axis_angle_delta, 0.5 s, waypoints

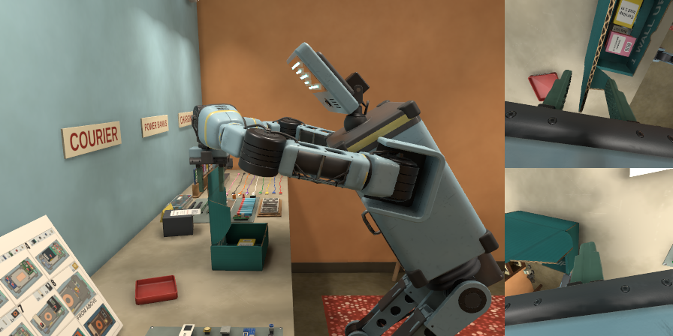R 589 -192 178, -4 35 -93, 29 -89 -35, 0. L 560 98 244, 0 0 -100, -100 0 0, 49. Base. Camera 298 1273 494, 11 -98 -16, -99 -11 -4

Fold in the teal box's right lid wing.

right position: -0.2 4.7 -2.4; rotation: 0.24 0.22 -0.95 18.2
left position: -0.1 -4.0 -3.1; rotation: 0.21 -0.89 0.41 0.4; gripper: 0.7
base: 0.0 0.0 0.0
